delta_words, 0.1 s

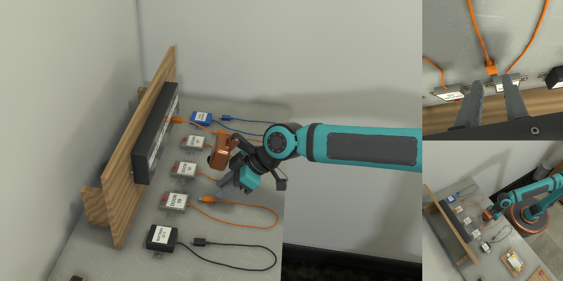R 42 794 769, -63 77 6, -10 0 -100, 26. Camera 849, 1 64 77, 100 -2 0

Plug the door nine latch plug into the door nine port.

R left 19 down 24 away 4 tipaway 0
